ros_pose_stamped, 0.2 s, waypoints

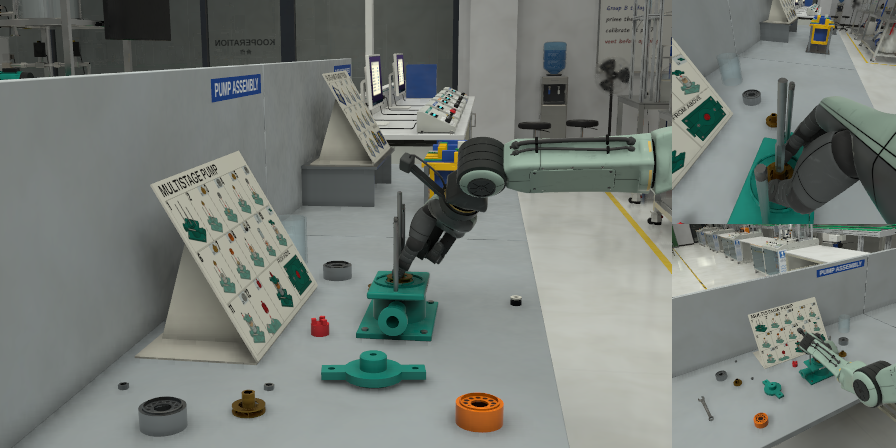R 847 -154 98, 53 -4 -85, -7 -100 0, 14, tips 19 33 149, 20 79 150, 8 52 87, -13 48 79. Base. Camera 700 1218 448, 18 -96 -20, -98 -18 -1
pose: {position: {x: 0.8468, y: -0.1537, z: 0.0976}, orientation: {x: 0.960, y: -0.036, z: 0.276, w: 0.010}}
gripper: {position: 0.0137}
thumb: {thumb_x: 0.0194, thumb_y: 0.0328, thumb_z: 0.1489}
index: {index_x: 0.0205, index_y: 0.0790, index_z: 0.1503}
middle: {middle_x: 0.0084, middle_y: 0.0522, middle_z: 0.0871}
ring: {ring_x: -0.0134, ring_y: 0.0481, ring_z: 0.0785}
base: {forward: 0.0000, left: 0.0000, turn_left: 0.000}

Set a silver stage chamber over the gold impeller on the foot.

pose: {position: {x: 0.8470, y: -0.1539, z: 0.0976}, orientation: {x: 0.960, y: -0.036, z: 0.276, w: 0.010}}
gripper: {position: 0.0134}
thumb: {thumb_x: 0.0191, thumb_y: 0.0323, thumb_z: 0.1489}
index: {index_x: 0.0204, index_y: 0.0786, index_z: 0.1503}
middle: {middle_x: 0.0083, middle_y: 0.0525, middle_z: 0.0896}
ring: {ring_x: -0.0134, ring_y: 0.0481, ring_z: 0.0797}
